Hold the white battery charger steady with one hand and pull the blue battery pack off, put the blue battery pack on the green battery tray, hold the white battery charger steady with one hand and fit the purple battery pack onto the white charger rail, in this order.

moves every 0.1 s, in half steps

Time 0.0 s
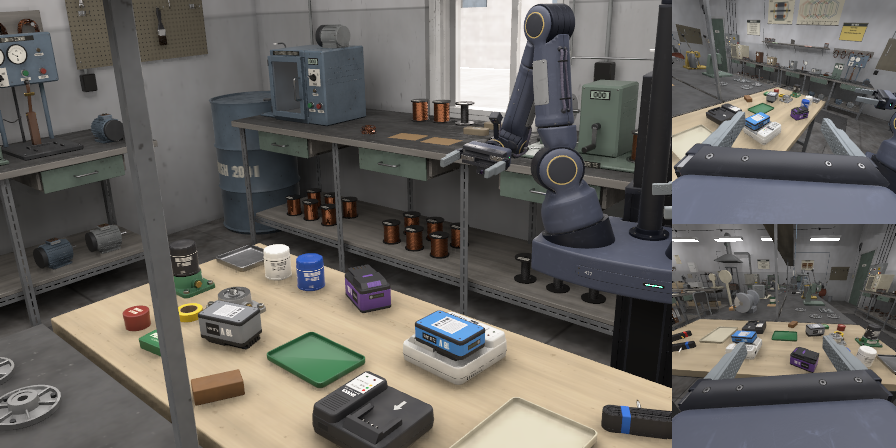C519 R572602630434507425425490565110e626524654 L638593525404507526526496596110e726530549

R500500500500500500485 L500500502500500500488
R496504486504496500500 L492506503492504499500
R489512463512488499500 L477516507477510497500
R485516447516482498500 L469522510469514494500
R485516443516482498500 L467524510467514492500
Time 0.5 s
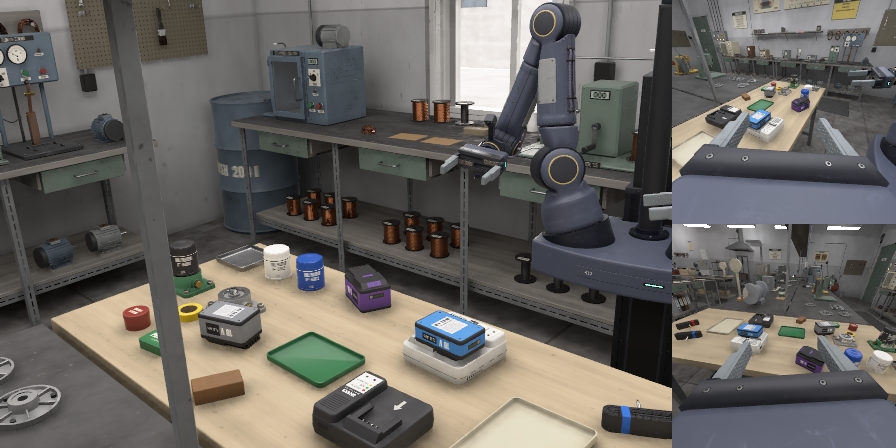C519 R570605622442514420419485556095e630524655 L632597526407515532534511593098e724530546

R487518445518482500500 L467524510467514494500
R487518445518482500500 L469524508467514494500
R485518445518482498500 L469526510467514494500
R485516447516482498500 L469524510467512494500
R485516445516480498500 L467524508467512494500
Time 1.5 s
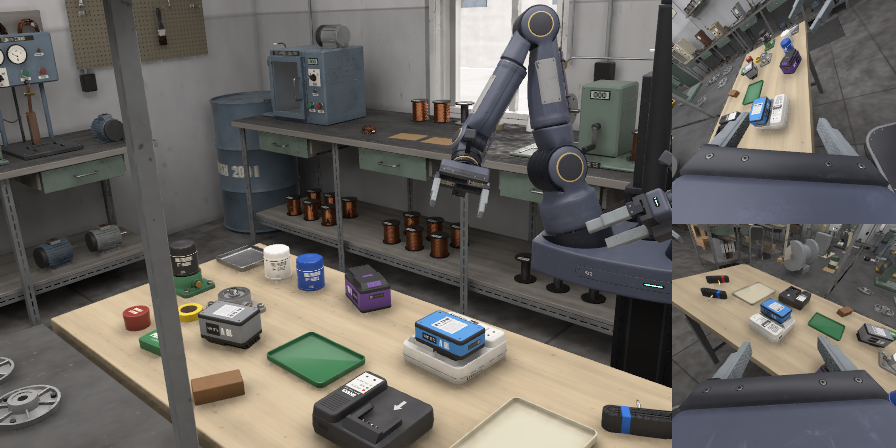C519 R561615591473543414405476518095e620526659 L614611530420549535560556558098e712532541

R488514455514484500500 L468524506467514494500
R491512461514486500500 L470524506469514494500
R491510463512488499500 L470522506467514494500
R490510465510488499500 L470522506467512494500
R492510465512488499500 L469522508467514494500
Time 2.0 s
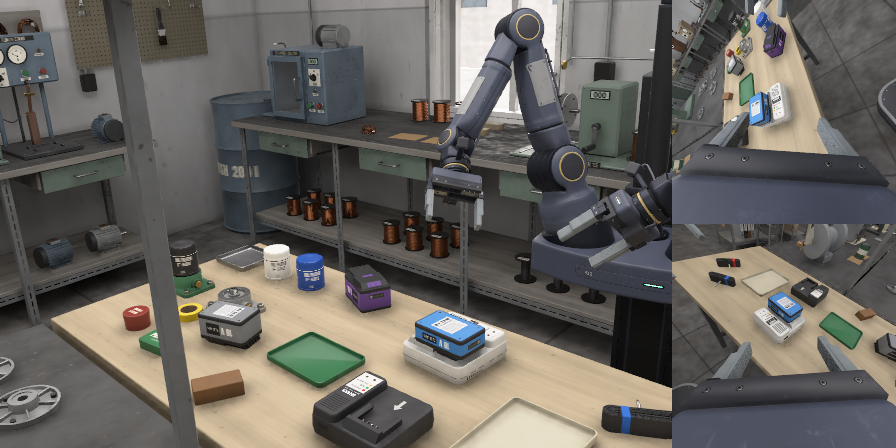C519 R558619580485553417403475502095e610527657 L605618532428563528569566530098e704532541

R492510465512488499500 L468524506467514494500
R492510465512488500500 L470524504467514494500
R492512467512486500500 L470522504467514494500
R492510467510486499500 L470522504467512494500
R490510465510488499500 L468522504467512494500
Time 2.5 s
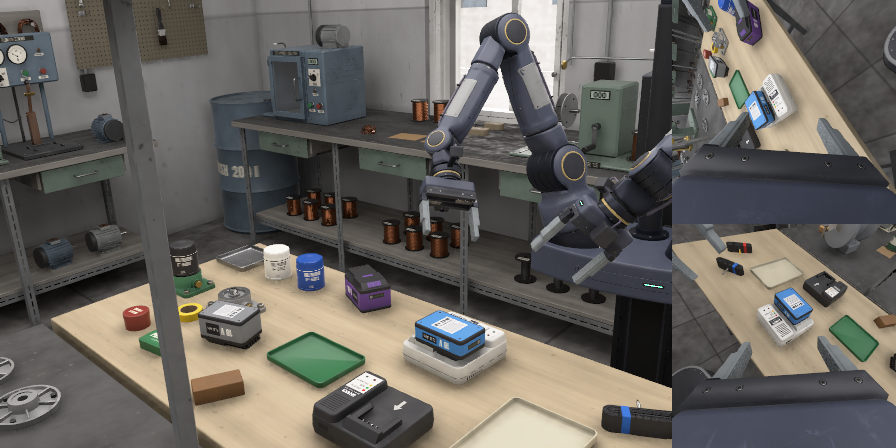C519 R555622570496563422404477487095e600529652 L595625533435575515575566499098e693533543

R489512461512486500500 L468520504467514494500
R489512457514484500500 L470520504467514494500
R488514453516484498500 L470522504467514494500
R488516451516482498500 L468520504467514494500
R486516451516482500500 L470520504467514494500
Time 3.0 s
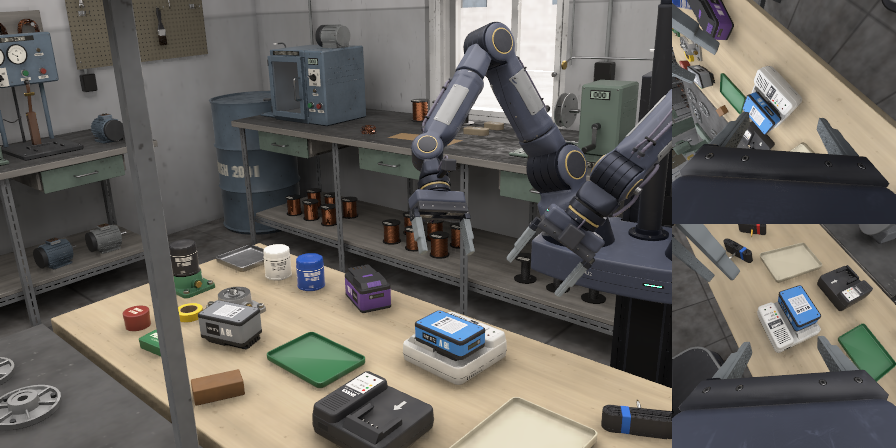C519 R551627557509573432407481468095e589533642 L586631533441581500577556468098e679534552

R486514451516482500500 L470520504467514494500
R488514451516482498500 L470520502467512494500
R486514451516482498500 L468518502467512494500
R486514449518482500500 L468518504467514494500
R486514449518482500500 L468518502467514494500
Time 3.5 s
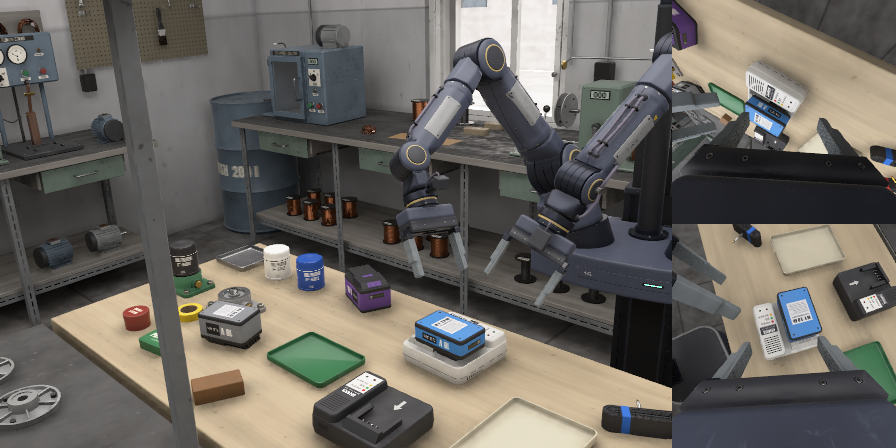C519 R546631544519582446413489452095e580540624 L577637534445581483574539446098e665537567

R488514451516482500500 L470518502467514494500
R486514451516482500500 L468518504467514494500
R486514449516482500500 L468518504467514494500
R484514452516482498500 L468518502467514494500
R490510467510486499500 L478512501475510497500
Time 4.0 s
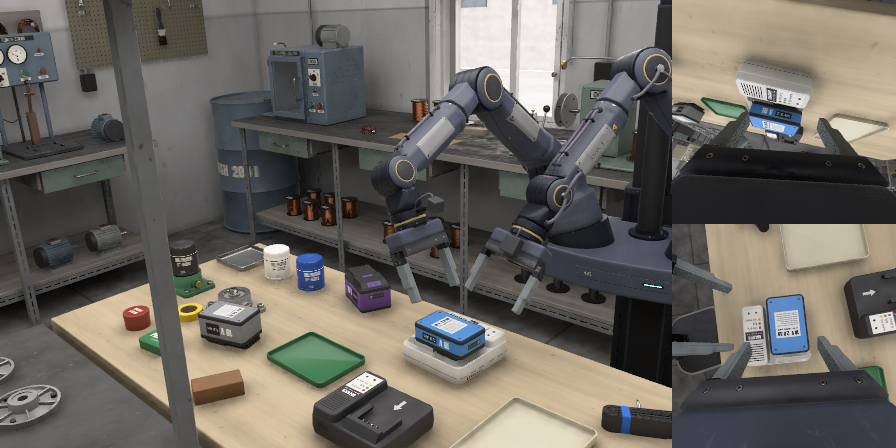C519 R541636529529589466424500435095e575553605 L567643535446576465566513426098e652547584

R498504484504494501500 L492504503
hold
hold
hold
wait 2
R504496501 L504498500
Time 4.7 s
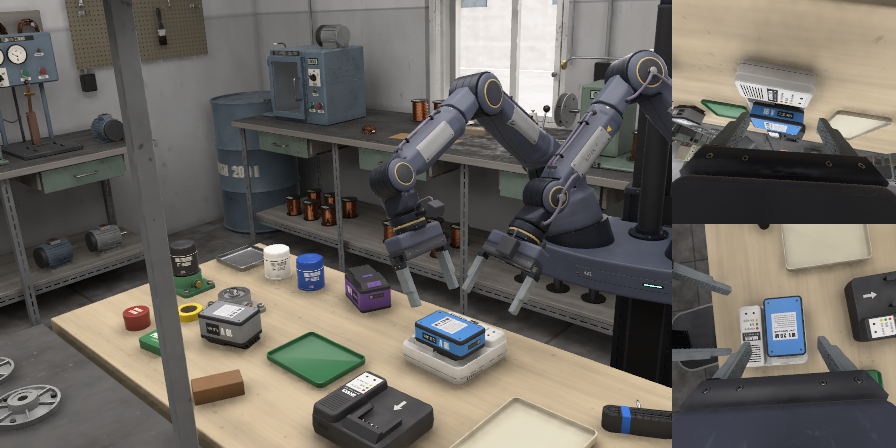C519 R541636529529590467425500434095e574555602 L567643535446575463566511425098e651548587

hold
hold
R504502498 L502506498
R513526488 L489538489
R522554479 L478568483
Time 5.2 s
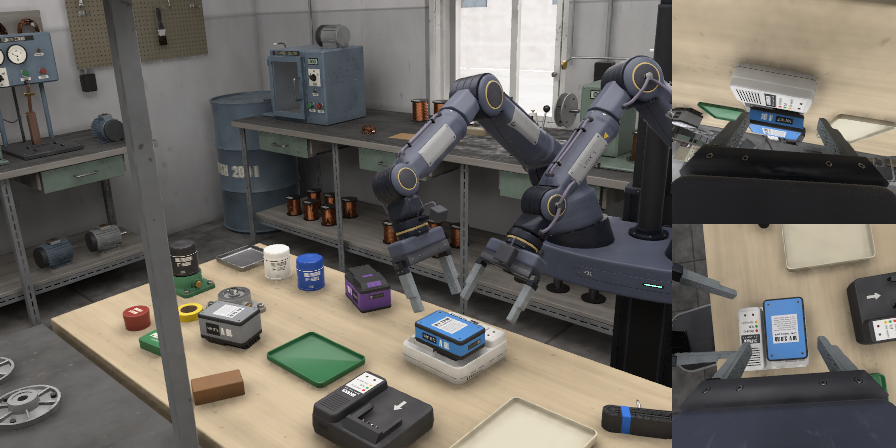C519 R543640527529590467425500434095e574556601 L565649533446576463566511425098e649551586

R522560479 L482556488
R522554481 L492528501498502500500
R520544483 L499516508498502498500
R516536486500500500500 L502520504498502496500
R509520493
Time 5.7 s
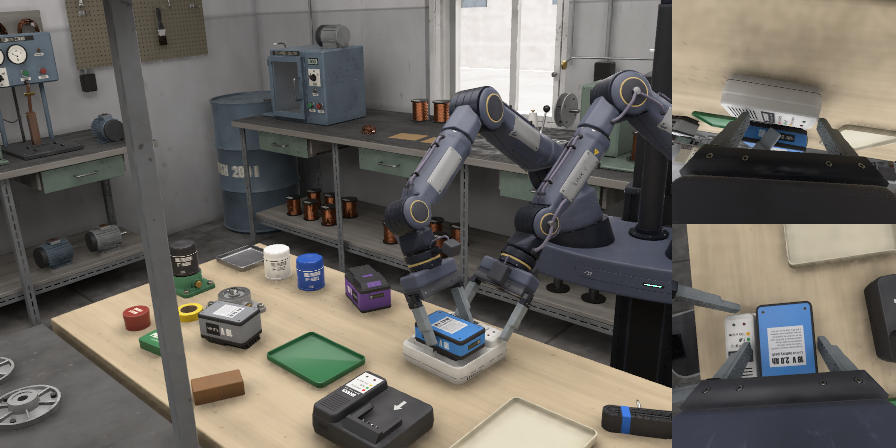C519 R548653522530590467425500434095e573562596 L563655533445575463565510424098e643558585

L504516501
hold
R502498500500500500460
R502498500500500500460
R502498502500500500460
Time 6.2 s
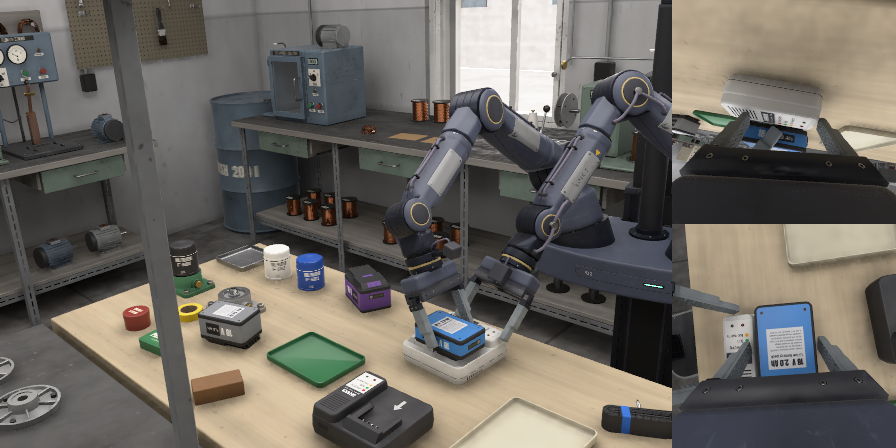C519 R548653522529590467425500434091e573563595 L563656533445575463565511425098e643557584

hold
R500498500500500500460
R505500505500500498460
R505498505500500500490
R505500505500500500490
R505498505500500500490
hold
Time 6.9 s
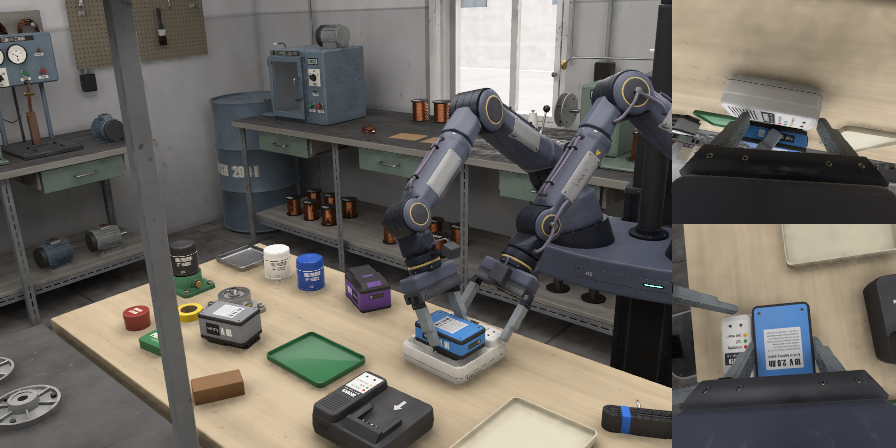C519 R547653521529590466425500434075e573563595 L563656533445575464565511424098e643557584

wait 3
R508500499 L504516503497502492500
R509502493 L503520506497506492500
R514504486 L501520510497508494500
R520504479 L502520514
R527504472 L502520514499506492500
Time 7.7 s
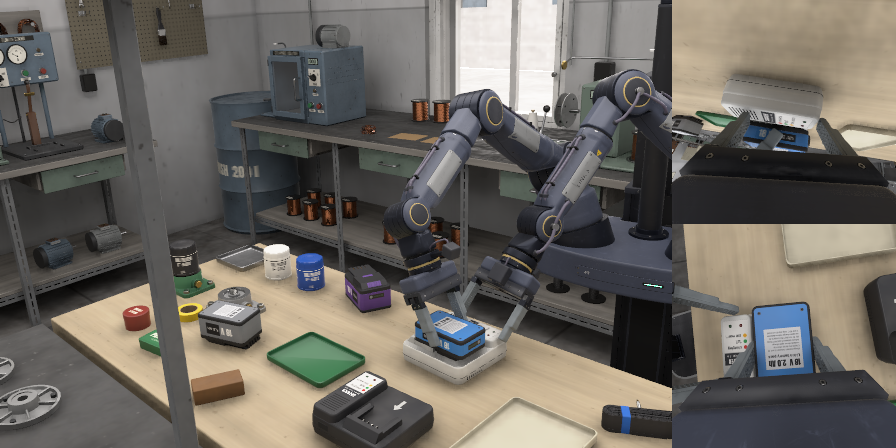C519 R547653521529590467425500434075e573563595 L562655533443574464563511423097e643557582

R534504466 L502520514499504492500
R543502456 L503520512499502492500
R548498450 L505520507499500492500
R544496452 L506520503497496492500
R543494456 L508520499497494492500
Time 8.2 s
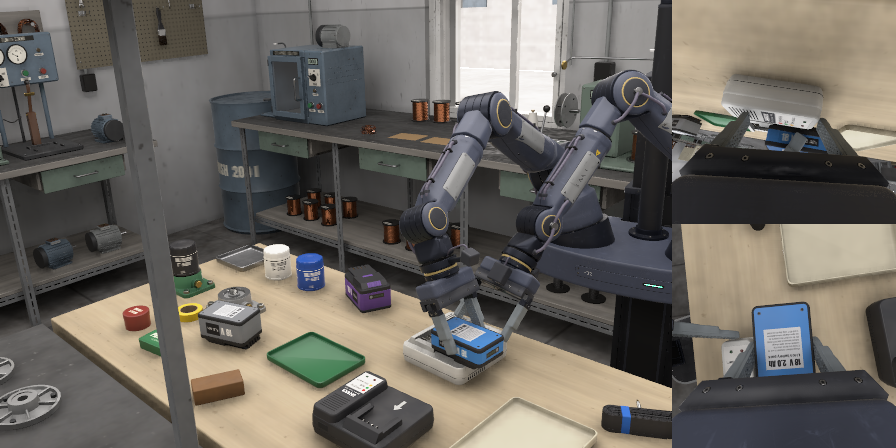C519 R555653512529590467425500434075e577564589 L562655533444574463564511424097e643557584

R525494475
hold
hold
hold
R499454504 L519478506499498494500
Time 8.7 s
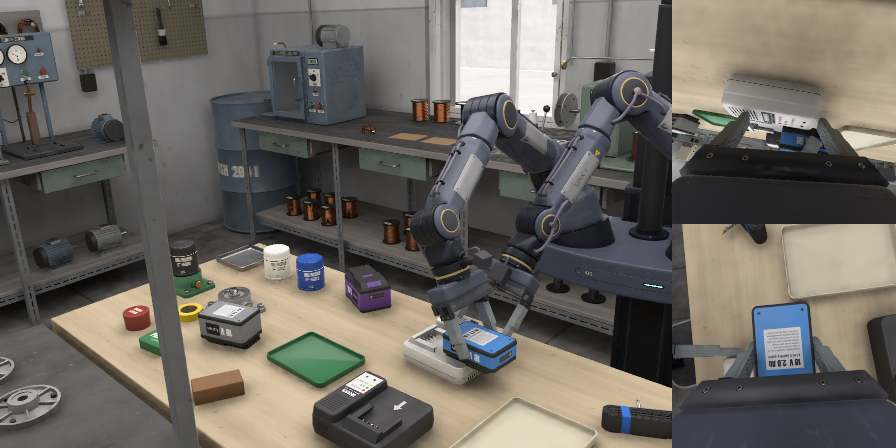C519 R558653509529590467425500434075e578565587 L562656533445574463565511425098e643558585

R493414507 L530438514501496494500
R483410506500504500500 L529414525510488497500
R470434506500510500500 L526428529519482494500
R462464503500514500500 L516450528525478491500
R460484501500516500500 L509468527525478491500
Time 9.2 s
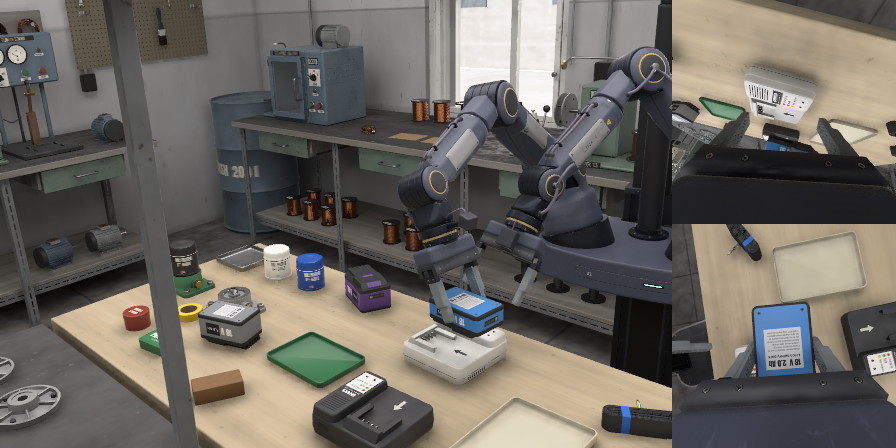C519 R551636510527590465421500439075e579559591 L568639539453582467574517435098e653547589

R462494501500516500500 L508476529525478491500
R466492500498516500500 L509478527525480491500
R480494500 L508488517515488494500
L505496505
hold
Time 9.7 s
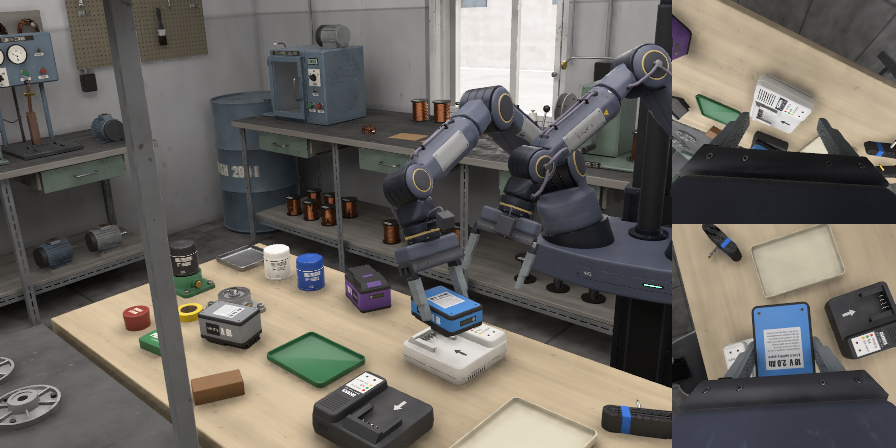C519 R543635510524589462415500447075e577561591 L570635544463589475584521449098e654546590

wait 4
R504496501
hold
hold
hold
B501497500
B503489500
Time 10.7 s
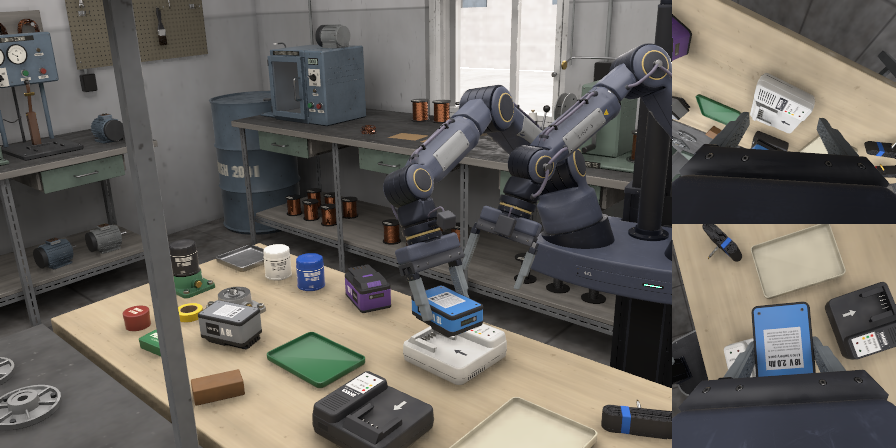C519 R544635510524589462415500447075e577561592 L569635544462589476583521449098e654546590

B507477500
B510464500
B512455500
R499498504 B514448500
B516443499
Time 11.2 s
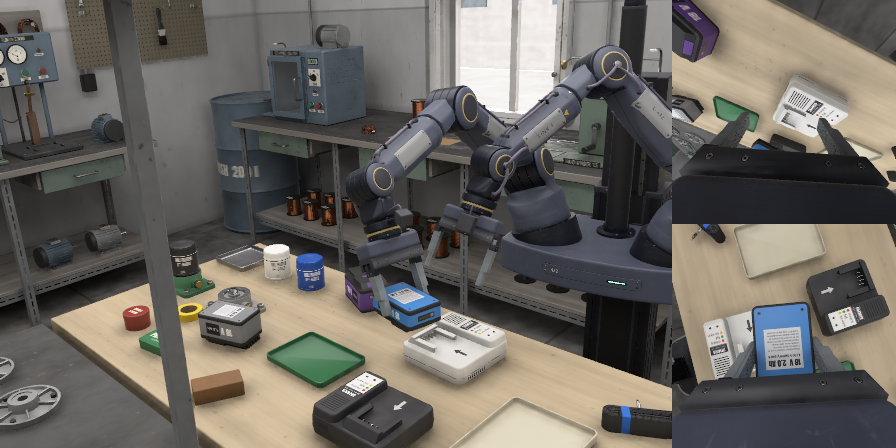C519 R524635518524589462415500447075e557561599 L550635552462589476583521449098e634546597

B517440499
B517441500
B516445500
B514450500
B512457500
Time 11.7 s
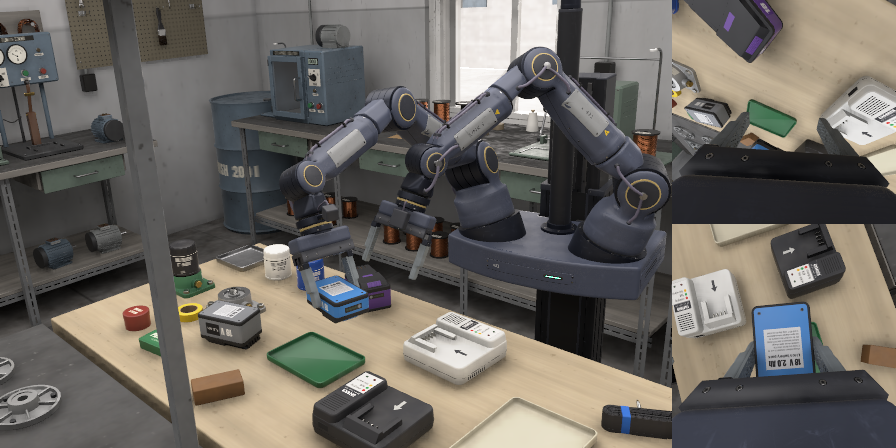C519 R496635528524589462415500447075e527561611 L521635563462589476583521449098e603546609

B508469500
B505480500
hold
hold
hold
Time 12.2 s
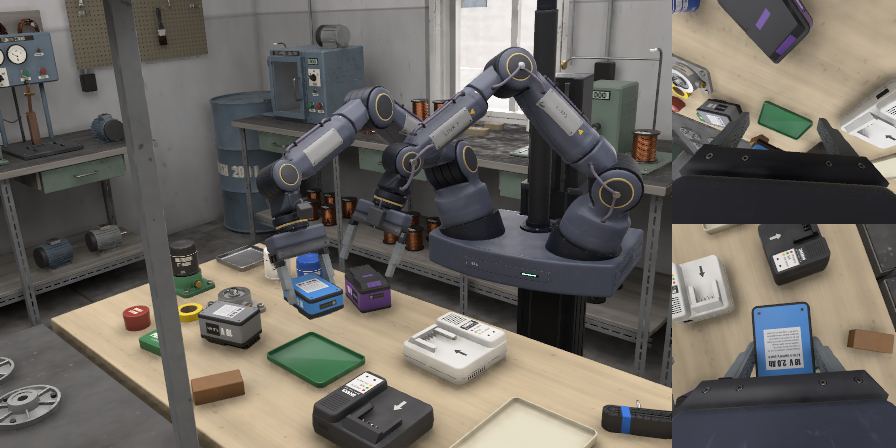C519 R484635533524589462415500447075e518561614 L510635567462589476583521449098e595546612

hold
hold
R502540498
R501584496 L504498500
R500604498
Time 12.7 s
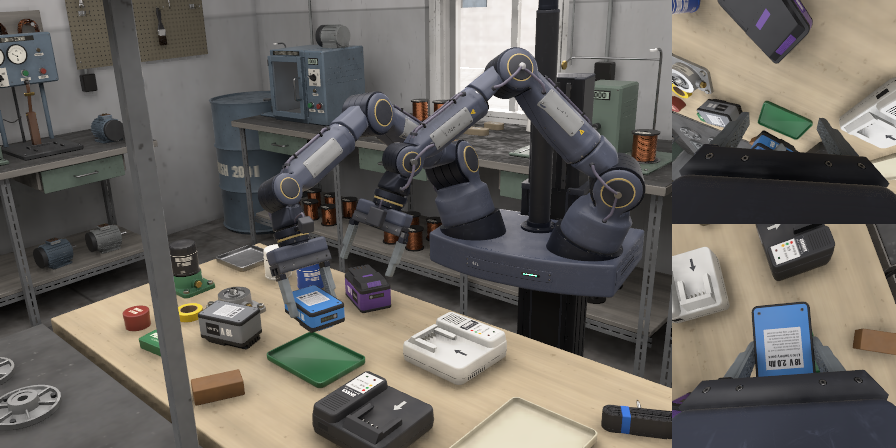C519 R484642533524589462415500447075e516565612 L510635567462589475583521449098e594546612

R498594498
R500570500
R502544500
R502520502
R502504502500500502500
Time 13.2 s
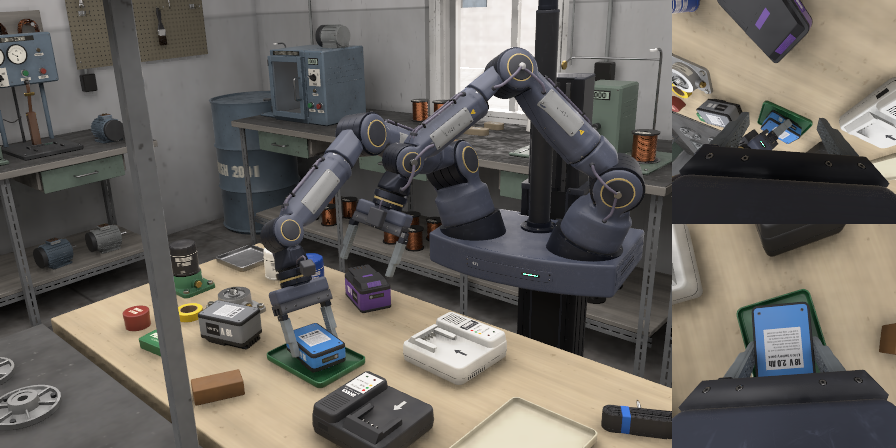C519 R483662532524589462415500448075e513574609 L510635567462589476583521449098e595546612

hold
hold
R504502500500500500520
hold
hold
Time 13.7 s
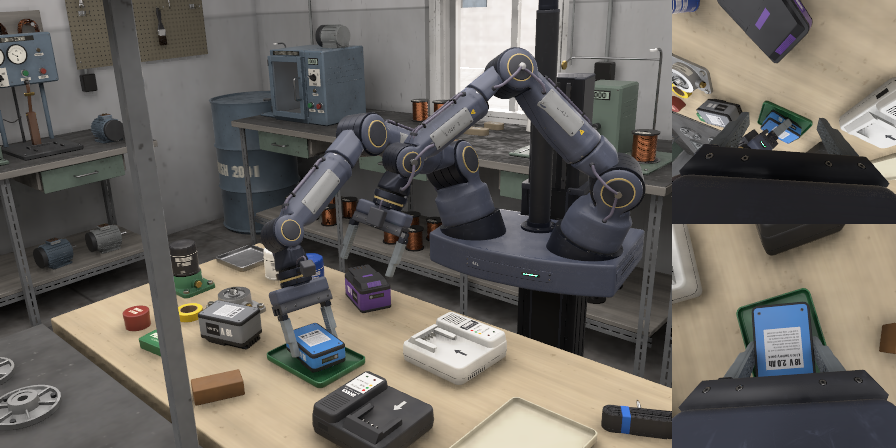C519 R483662532523590462415500448074e513574609 L510635567462589476583521449098e594546612

hold
hold
hold
R502496502
hold
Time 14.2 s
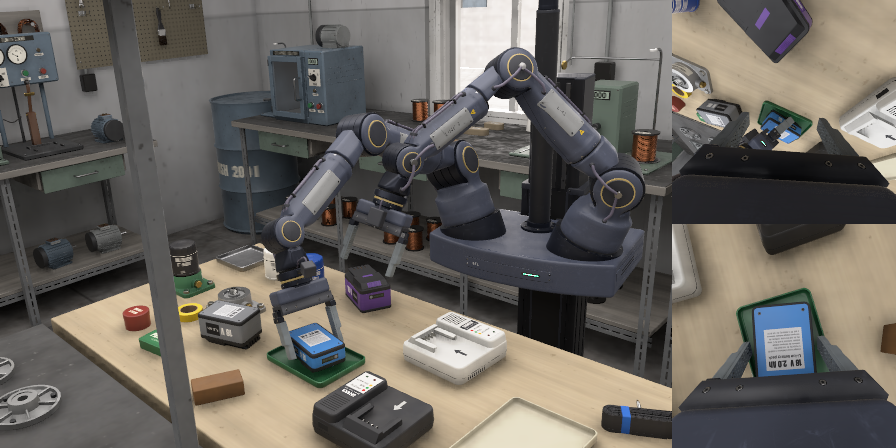C519 R484663532523590462415500447095e513574609 L510635567462589476583521449098e594546612

R497474508
R489432522 L500498500
R488408532499502494500 L501500506506494497500
R496410535502504484500 L502506518517486494500
R506430532503504475500 L503508524525480493500
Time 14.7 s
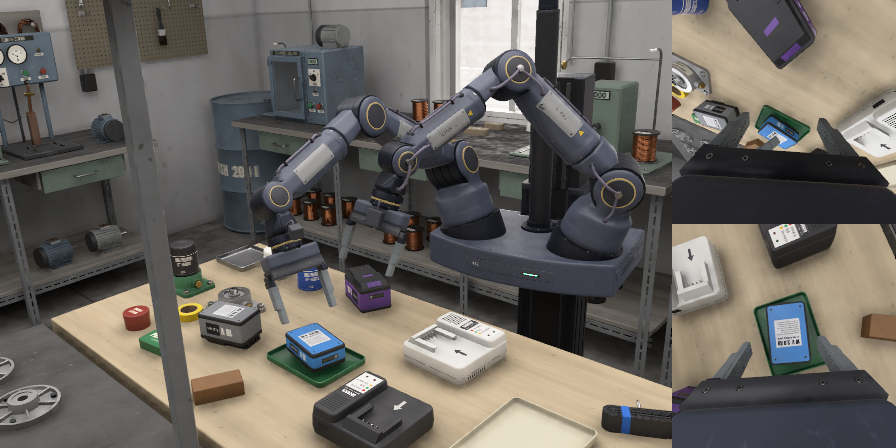C519 R481646538528588462414505449095e513566615 L510636569466592479586522455098e593547612

R513446527502506471500 L505508528527476491500
R519460520502506469500 L508508529527476491500
R520464518502506469500 L508508531529476490500
R520472518502506469500 L508508531529476490500
R522472515502506469500 L506508532529476490500
